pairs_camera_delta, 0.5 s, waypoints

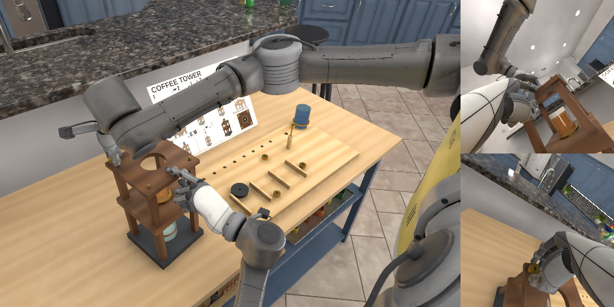R -271 9 772, -3 77 64, -41 -60 69, 17, tips 16 34 133, 26 69 135, 7 66 134, -11 44 68. L -121 102 776, -76 7 64, 40 83 39, 0, tips 27 -85 102, 31 -119 131, 5 -44 70, -11 -40 63. Base. Camera 836, 2 -76 -65

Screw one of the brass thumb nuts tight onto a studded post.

R: position x=-1 y=-2 z=+2 rotation rx=+1.5 ry=-34.5 rz=-29.8 grip=+11 thumb thumb_x=-1 thumb_y=-5 thumb_z=+0 index index_x=+0 index_y=+2 index_z=+0 middle middle_x=+0 middle_y=+6 middle_z=+2 ring ring_x=+0 ring_y=+0 ring_z=+3 | L: position x=+0 y=+3 z=+4 rotation rx=-1.0 ry=+0.3 rz=-0.3 thumb thumb_x=+0 thumb_y=+0 thumb_z=+0 index index_x=-2 index_y=+20 index_z=+5 middle middle_x=+0 middle_y=+0 middle_z=-1 ring ring_x=+0 ring_y=+0 ring_z=+0 | base forward=+0 left=+0 turn_left=+0.0
